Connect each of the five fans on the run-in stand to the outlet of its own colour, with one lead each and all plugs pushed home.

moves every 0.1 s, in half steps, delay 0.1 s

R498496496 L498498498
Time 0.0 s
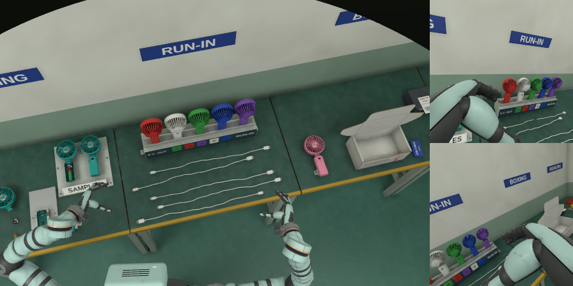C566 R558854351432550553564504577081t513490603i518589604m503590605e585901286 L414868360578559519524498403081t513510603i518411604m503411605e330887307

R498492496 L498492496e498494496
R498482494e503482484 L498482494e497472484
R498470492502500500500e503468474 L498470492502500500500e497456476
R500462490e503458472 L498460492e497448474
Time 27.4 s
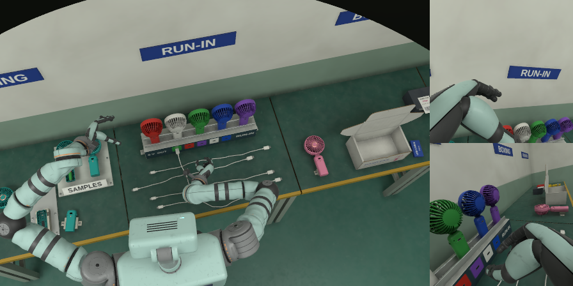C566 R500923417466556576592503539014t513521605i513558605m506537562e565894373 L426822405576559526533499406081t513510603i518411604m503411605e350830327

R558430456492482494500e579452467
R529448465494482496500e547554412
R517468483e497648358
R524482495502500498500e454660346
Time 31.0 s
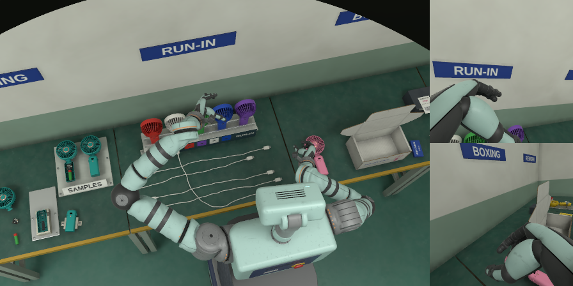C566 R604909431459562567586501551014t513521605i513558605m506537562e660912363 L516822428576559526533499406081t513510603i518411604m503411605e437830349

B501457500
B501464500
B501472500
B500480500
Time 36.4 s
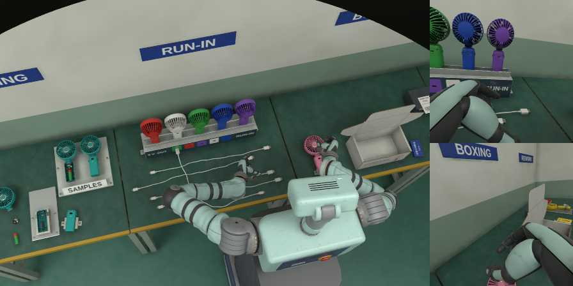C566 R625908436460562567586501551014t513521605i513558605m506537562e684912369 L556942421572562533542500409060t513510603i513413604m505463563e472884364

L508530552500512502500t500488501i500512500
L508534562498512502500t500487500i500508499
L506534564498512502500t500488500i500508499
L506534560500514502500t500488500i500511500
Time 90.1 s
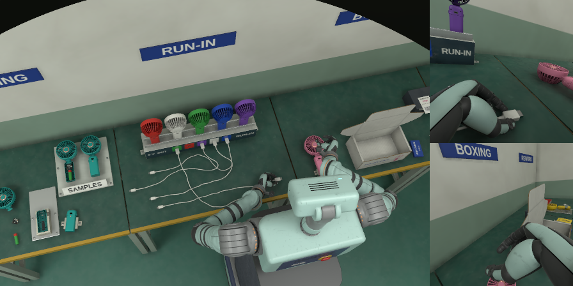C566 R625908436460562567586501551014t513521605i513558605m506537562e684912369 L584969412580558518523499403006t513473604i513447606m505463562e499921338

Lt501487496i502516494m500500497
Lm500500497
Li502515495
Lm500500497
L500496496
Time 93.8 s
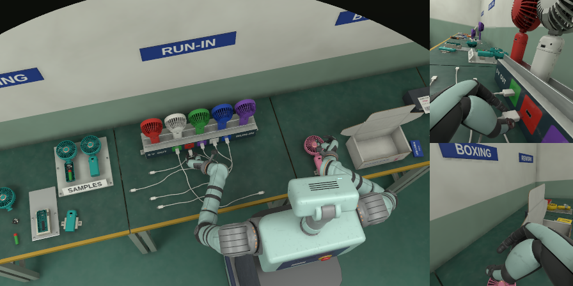C566 R625908436460562567586501551014t513521605i513558605m506537562e684912369 L485958439481558579597498524006t513473604i513448606m506462553e502922339

Li501507498
Lm500500501
hold
L502498498
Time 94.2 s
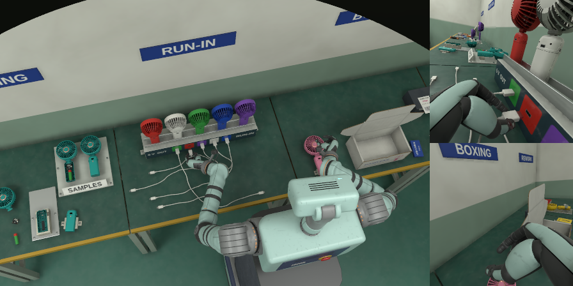C566 R625909436460562567586501551014t513521605i513558605m506537562e684912369 L485958439481558579597498524006t513474604i513448606m506463554e502922339

hold
hold
hold
L500490506498496502500
L500486510
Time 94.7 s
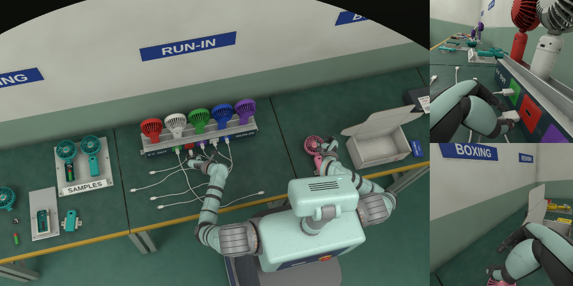C566 R625908436460562567586501551014t513521605i513558605m506537562e684912369 L485958439481558579597498524006t513474604i513448606m506463554e503922339

L500490510498498502500
L498496506
L498500504
L498502504
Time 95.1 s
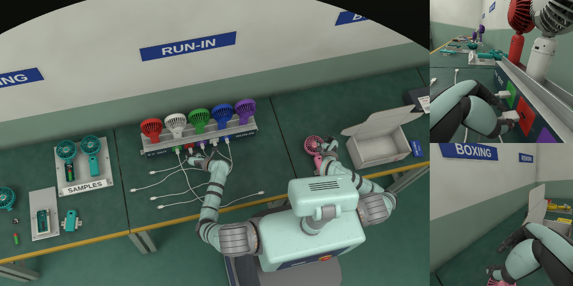C566 R625909436459562567586501551014t513521605i513558605m506537562e684912369 L485957442479559578596500526006t513474604i513448606m506463554e504922342

L498502504
L498502504
L498502502
L498498502
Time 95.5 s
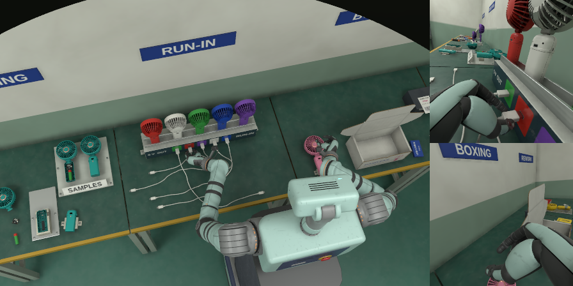C566 R625908436460562567586501551014t513521605i513558605m506537562e684912369 L485958443479559578596500526006t512474604i513448606m506463554e504921344

L500496504
Lt502491498i502509498
L498496502t502490497i502511497m500500499
Lt503488497i502512496
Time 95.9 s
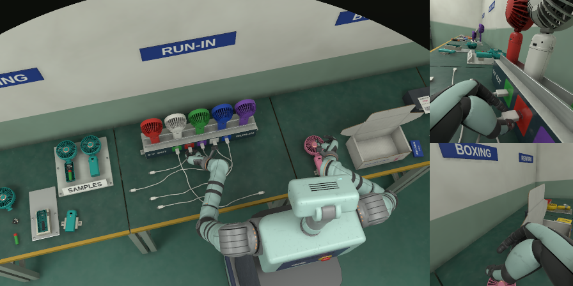C566 R625908436459562567586501551014t513521605i513558605m506537562e684912369 L485958443479559578596500526006t512473604i513448606m506463554e504921344

Lt503487496i502514495
L500496502t503486496i502515495
L500496502502498500500t503481493i503518493
L500496504508496498500t504472487i505527486
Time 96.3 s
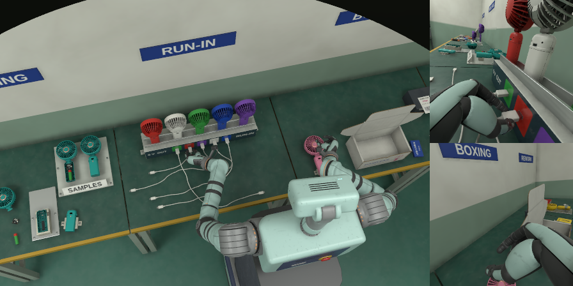C566 R625908436459562567586501551014t513521605i513558605m506537562e684912369 L484958443479559578596500526005t512473604i513449606m506463553e504921344

L500498508516494497500t505469484i506531483
L500500510518492497500
L498498512518492497500
L498498512518492499500t507471485
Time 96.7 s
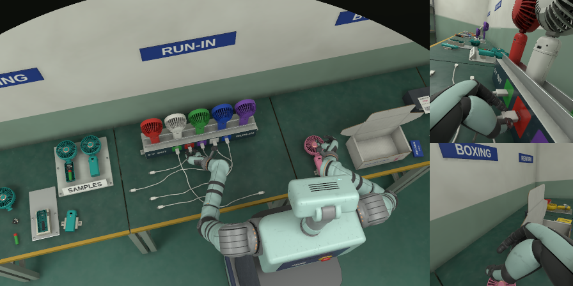C566 R625908436460562567586501551014t513521605i513558605m506537562e684912369 L485958444477554581595496530003t511471603i513449606m506463553e506921345

L499498514518492499500t507472487i505530484
L499500516512494498500t508475488i505528486
L497498516504496498500t508476490i505526488
Lt508478491i504525489
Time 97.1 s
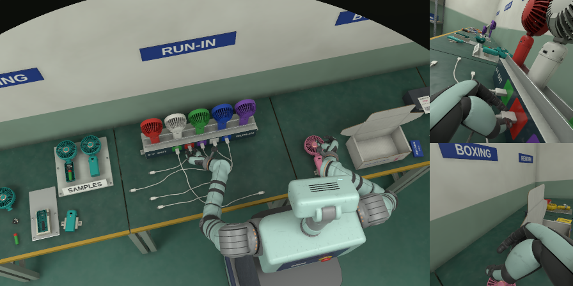C566 R625908436459562567586501551014t513521605i513558605m506537562e684912369 L484958445472543586593490535003t510471603i514449606m506463553e508921347

Lt508479492i504524490
Lt508480492i504522490
Lt509482493i504521491
Lt507487496i502516494
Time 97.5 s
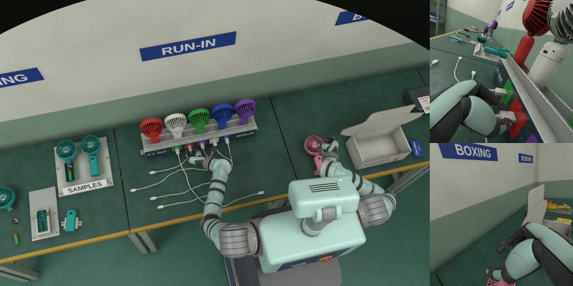C566 R625908436459562567586501551014t513521605i513558605m506537562e684912369 L484958446471543586593490536003t510471603i514448606m506463553e508921347

L498496504t502496499i501506499
L498496498t500501500i501500500
L498496496t500501500i501499500
L498498494t500501500i500499500
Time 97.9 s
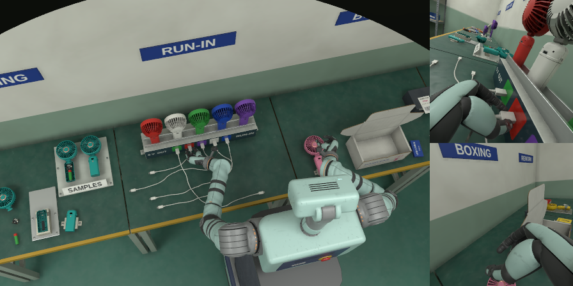C566 R625908436460562567586501551014t513521605i513558605m506537562e684912369 L484958446472543586593490536006t509473603i513446606m506463553e508921347

L500496494t500502500i500498500
L500496494t501505500i500494500m500500501
Lt502506500i500496499m500501505
L500494496t502504500i499498499m500500505
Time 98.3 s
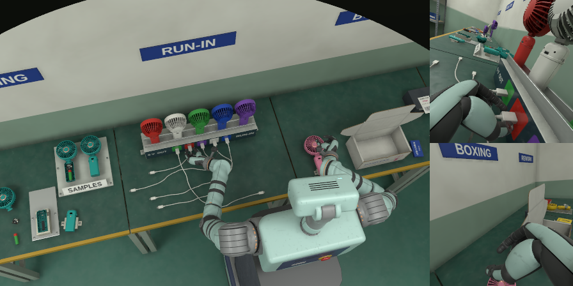C566 R625908436460562567586501551014t513521605i513558605m506537562e684912369 L484958445472543586593490536011t510476604i514443606m506463554e508922346

L505484486t502502501m500500505
L511474474m500500505
L523470467496512502500m500501503e486510457
L537474465492524504500t501500500m500500502e478508447
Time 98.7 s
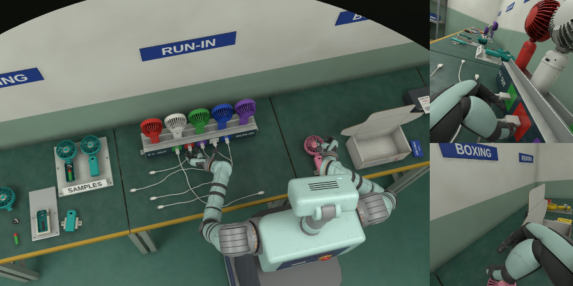C566 R625909436459562567586501551014t513521605i513558605m506537562e684912369 L486954441473544586593490535014t512479604i513442605m506463560e507923342

L545482464490530506500m500500501
L549486466488534506500
L551486468488536506500
L551486466488534506500
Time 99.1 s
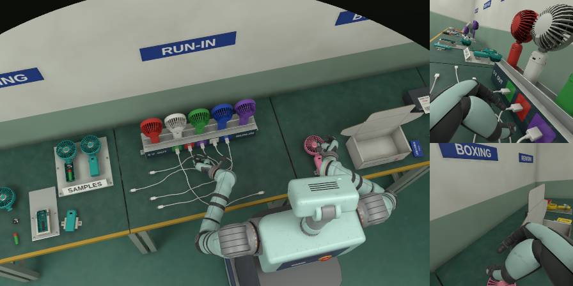C566 R625908436459562567586501551014t513521605i513558605m506537562e684912369 L497951434492551586599496512014t512479604i513442605m506464562e503924331

L551486466488534506500
L551488468488534506500
L551488468488534506500
L551488468486536503500
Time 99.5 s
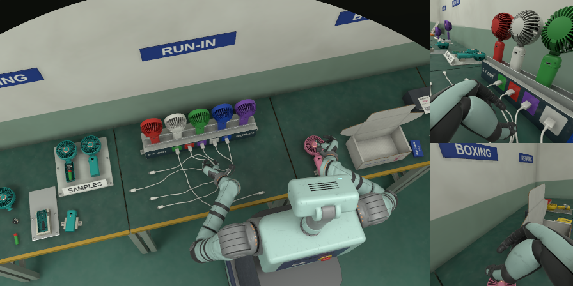C566 R625908436459562567586501551014t513521605i513558605m506537562e684912369 L509949426511559580599500487014t513479604i513442605m506464562e498923322

L551488468486536503500
L551488468488534506500
L549490468488534506500
L549494468488534504500
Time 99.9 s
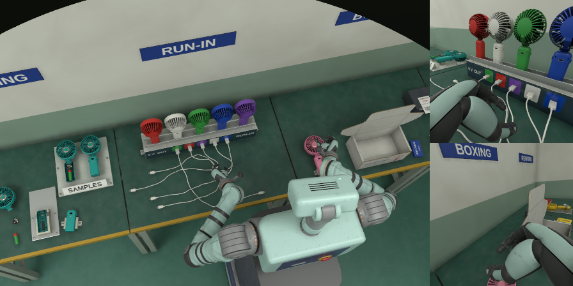C566 R625908436460562567586501551014t513521605i513558605m506537562e684912369 L520947420526566570593501464014t513479604i513442605m506464562e492921317

L547500466488534504500
L543502466490536504500
L539506467496536500500
L535510467502536494500
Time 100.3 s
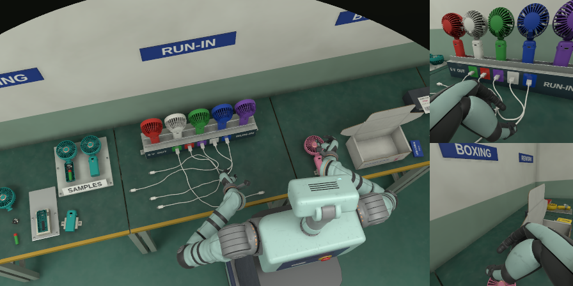C566 R625908436459562567586501551014t513521605i513558605m506537562e684912369 L532948411542573553578500438014t513479604i513442605m506464562e486917316

L533512467504536492500
L531514467504536494500
L531518467504538494500
L529520467504538492500
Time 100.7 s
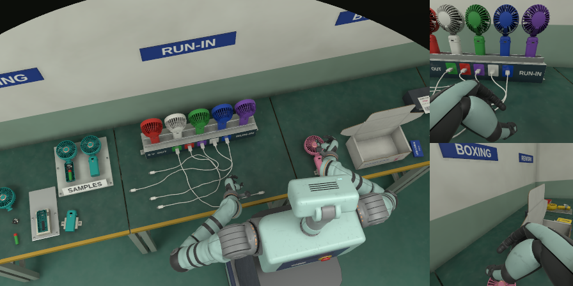C566 R625908436460562567586501551014t513521605i513558605m506537562e684912369 L540951403558570542559500419014t513479604i513442605m506464562e479912312

L529520469504536492500e470474509
L529522469504536494500e469472525
L529522469504534494500e473476529
L525518473502532494500e481482525
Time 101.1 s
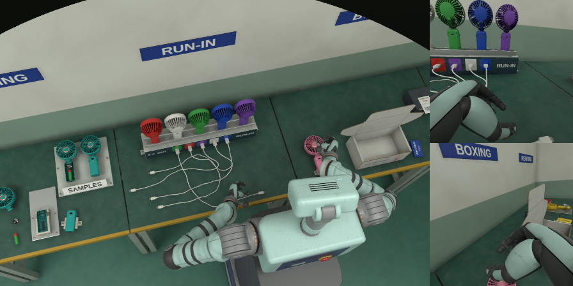C566 R625908436460562567586501551014t513521605i513558605m506537562e684912369 L547957396571566526534500406014t513479604i513442605m506464562e473907314

L515510483500520496500e489490516
Le496494508
hold
hold
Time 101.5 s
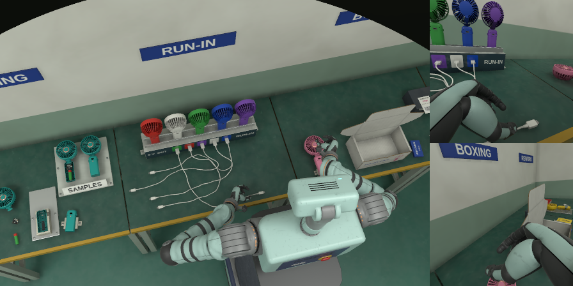C566 R625908436460562567586501551014t513521605i513558605m506537562e684912369 L550959392575564518523500403014t513479604i513442605m506464562e471905317

L520508505500500496500
L538520509500502492500e523526523
L546524512500502492500e527528529
L546524512500502492500e531528523
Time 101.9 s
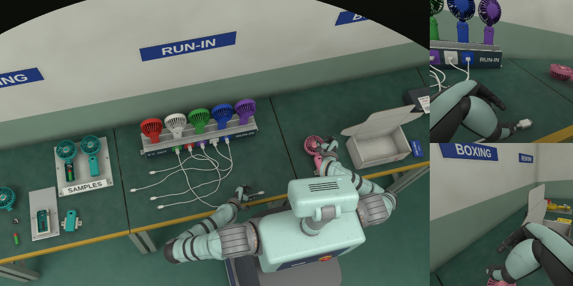C566 R625908436460562567586501551014t513521605i513558605m506537562e684912369 L556962394578561517522500402014t513479604i513442605m506464562e473908319

L536526509498502494500e532526511
L526526505500502496500e530524503
L516520501e522518499
L508514498500500500500e516512497
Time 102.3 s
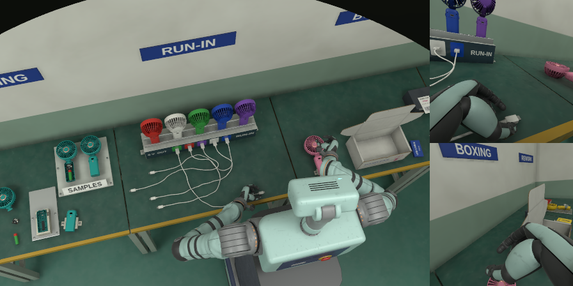C566 R625909436460562567586501551014t513521605i513558605m506537562e684912369 L563968396580557516520499402014t513479604i513442605m506464562e481914322

L504508500
hold
Lt500499500i500501500
Lt500494499i500506499
Lt500489498i501510498m500500497
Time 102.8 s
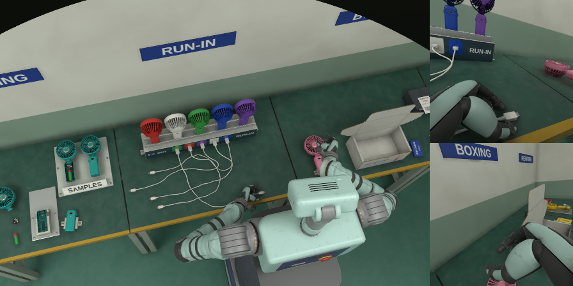C566 R625908436460562567586501551014t513521605i513558605m506537562e684912369 L564969396580557516521499402014t513479604i513442605m506464562e483915322

Lt501488497i502512497
hold
Lt500495499i500503499m500500497
Lt499499500i499500500
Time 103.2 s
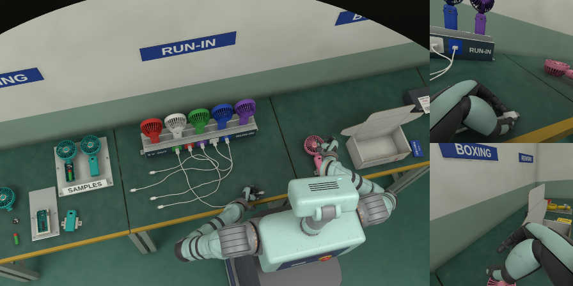C566 R625908436460562567586501551014t513521605i513558605m506537562e684912369 L564970396580557516521498402003t514472603i514450604m506464559e483915322

Lt499501501i499499501m500500497
Lt499500500i500501500
Lt499497500i500503500m500499499
Lt500495499i501505499m500499499
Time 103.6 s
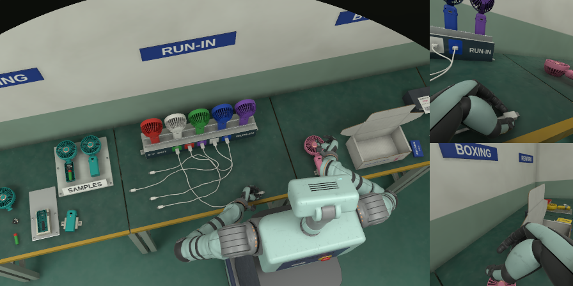C566 R625908436460562567586501551014t513521605i513558605m506537562e684912369 L564970396580557516521498402004t514472604i513449604m506463556e483915322

Lt499496499i500503499m500499498
L500498498t500495498i501504498
Lt499496499i500503499
Lt499498500i500502500
hold
L500496500t499497499i500503499
L498480500t500495499i501505499
L496462502500498500500t500497499i500503499m500500501
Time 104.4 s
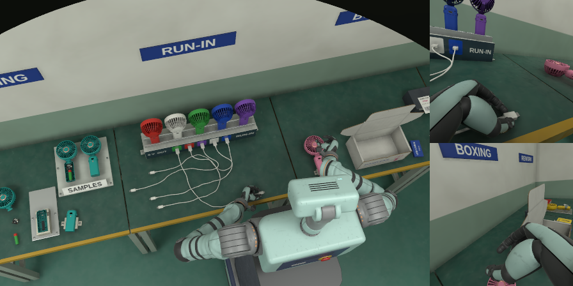C566 R625908436460562567586501551014t513521605i513558605m506537562e684912369 L564969396580558516521498402003t513472604i513449605m506462554e483915322

L492444504500486500500t500496499i500504499
L484432505500474500500
L480428505500468500500i501505499
L480426509500466500500t501494498i501506498e501502476
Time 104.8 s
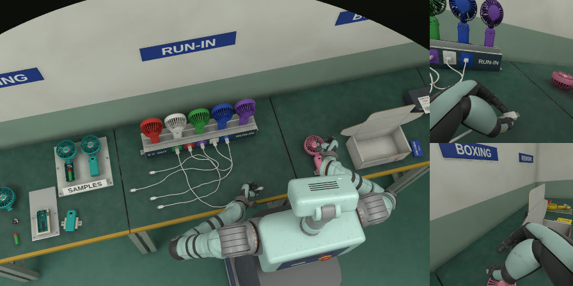C566 R625908436460562567586501551014t513521605i513558605m506537562e684912369 L561957397577558526534498406003t513472604i513449605m506462554e478911323

L475432513502464500500t501493498i501507498m500500499
L471442515502464500500t501492498i501508498
L465450521500464500500t501491497i501509497
L459456526500464500500t501490497i502510497
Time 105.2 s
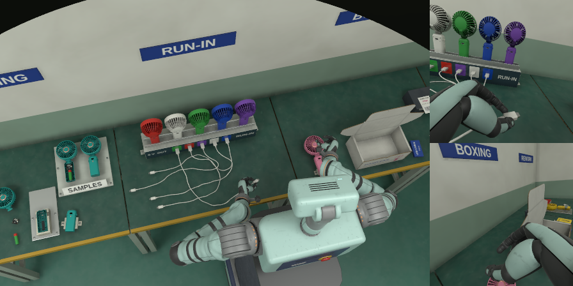C566 R625908436460562567586501551014t513521605i513558605m506537562e684912369 L554943401567558546557498418002t513471604i513450605m506463554e479912318

L451464532502464500500i502510496m500500499
L445472538502464500500t501489497i502511496
L438478542500464500500
L434484544500464502500
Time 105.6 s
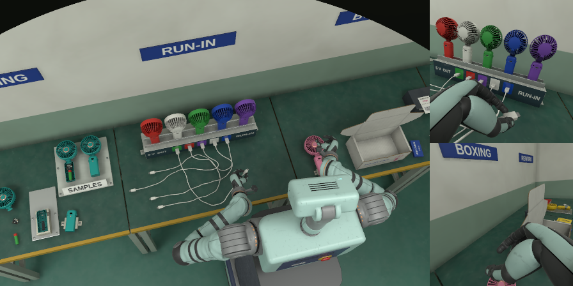C566 R625908436460562567586501551014t513521605i513558605m506537562e684912369 L542936409553558562577498437002t513471604i514451605m506463553e481914318

L434488544500462502500
L436488544502462502500
L438488544502464502500
L436488544500464500500
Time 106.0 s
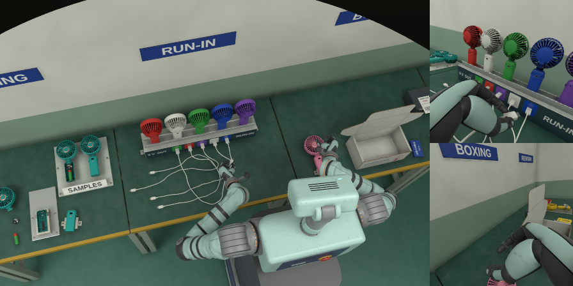C566 R625908436460562567586501551014t513521605i513558605m506537562e684912369 L527933420533558574592499460002t513471604i514451605m506463553e484916323

L436488544500464500500
L438490546500464502500
L436490546500464502500
L436488548500464502500
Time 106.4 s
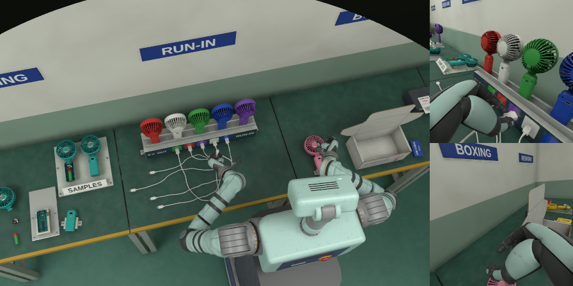C566 R625908436460562567586501551014t513521605i513558605m506537562e684912369 L513932430512558580599499486002t513471604i514451605m506463553e488917331

L444488552500464502500
L454490554502464502500
L468492553502468500500
L482496549500474500500
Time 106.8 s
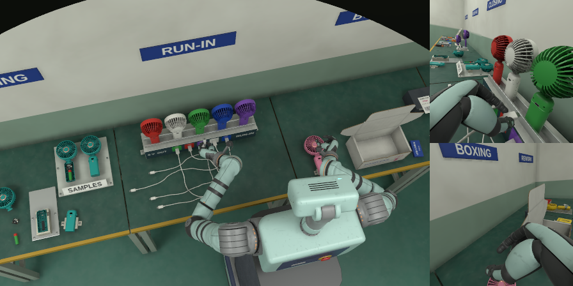C566 R625909436460562567586501551014t513521605i513558605m506537562e684912369 L500930442490558581599499513002t513471604i514451605m506463553e493917344

L490496540500484502500
L495496530500492502500
L495496516500498500500t502491497i501508497
L498496502t501495498i500504499
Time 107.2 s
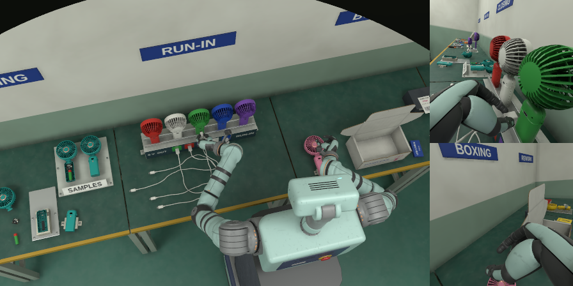C566 R625909436460562567586501551014t513521605i513558605m506537562e684912369 L498930450481558579597500524002t513471604i514451605m506463553e499915354

Lt501496499i500503499m500500501
Lm500500502
hold
hold
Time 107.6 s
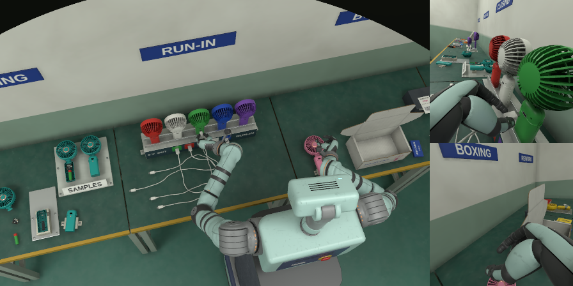C566 R625908436460562567586501551014t513521605i513558605m506537562e684912369 L498930450481558579597499523003t513471604i513449605m506463554e499914355

L502492502494502500500
L502488506490504500500
L500492506492502500500t501495499i501505499
L498496506
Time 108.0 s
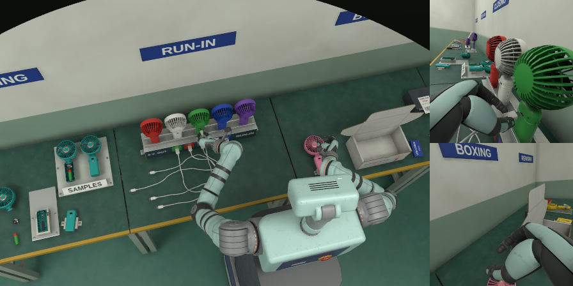C566 R625908436460562567586501551014t513521605i513558605m506537562e684912369 L498929452483562577598500522003t513471604i513449605m506463555e499914356

L498498504
L498502502i501506498
L498504502
L498502504
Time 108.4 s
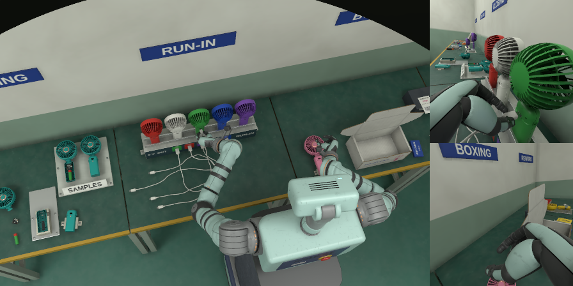C566 R625908436460562567586501551014t513521605i513558605m506537562e684912369 L498930453483563576598501522001t514470604i514451605m506463555e499913358

L498500504t499496499
L498498502t499496499i500503500
Lt498502501i499498502m499501508
Lt499500500i499498501m499501507
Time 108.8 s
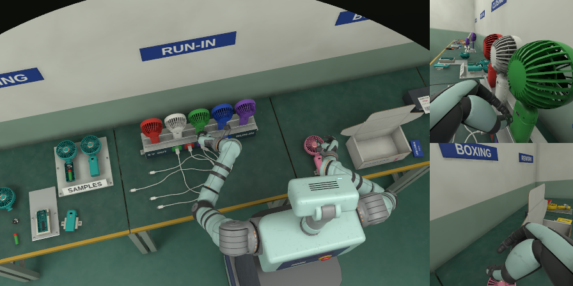C566 R625908436460562567586501551014t513521605i513558605m506537562e684912369 L497930454483563576598501522000t514466603i514455604m506463555e500913358

Lt499503501i499497501m499500506
Lt500499500i500501500
Lt501494498i501507498m500500499
Lt501489496i502512496m500500497
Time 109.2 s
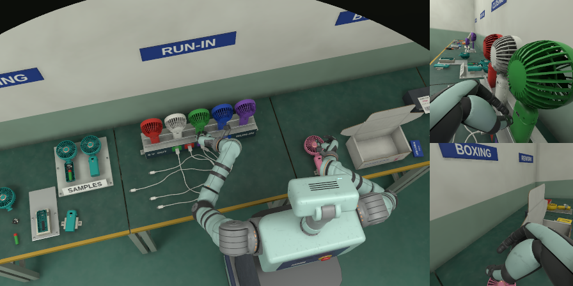C566 R625908436460562567586501551014t513521605i513558605m506537562e684912369 L497930454483563576598501522000t513468604i513453605m505463562e500913358

Lt500502501i500498501m500500501 B500493500
Lm500500502 B500479500
Lm500500502 B500464500
B500453500
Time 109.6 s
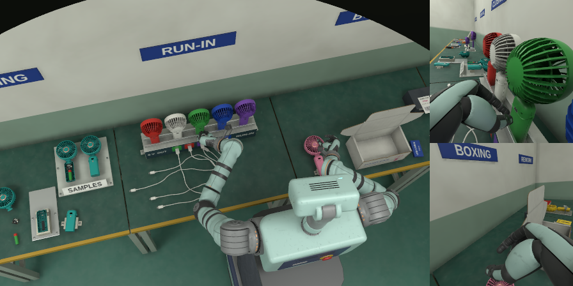C566 R628908437460562567586500551014t513521605i513558605m506537562e688912370 L501931455483563576598500522000t513467604i514454605m505463562e504913359

Lt500501500 B500446500
B500445500
B500449500
B500458500
